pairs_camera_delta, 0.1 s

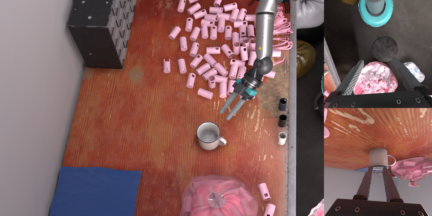R 240 21 1799, -54 77 34, 58 63 -51, 26. L 838 -90 1629, 12 47 88, 98 6 -17, 80. Camera 1720, -12 -47 -88

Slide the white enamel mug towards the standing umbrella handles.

R: position x=-47 y=+14 z=-3 rotation rx=-0.2 ry=+1.0 rz=-1.1 | L: position x=+0 y=+0 z=+0
